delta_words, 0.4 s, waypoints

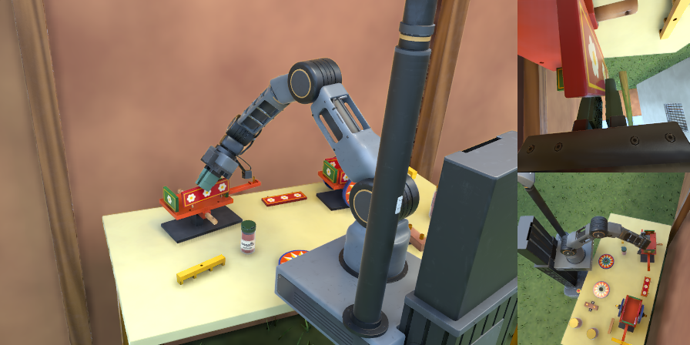R -130 657 1256, -54 75 -38, 57 0 -82, 9. Base. Camera 1585, 2 44 90, 100 -4 0

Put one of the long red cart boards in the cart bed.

R left 1 down 9 away 7 tipnear 2 tipleft 3 close 9 B501500500
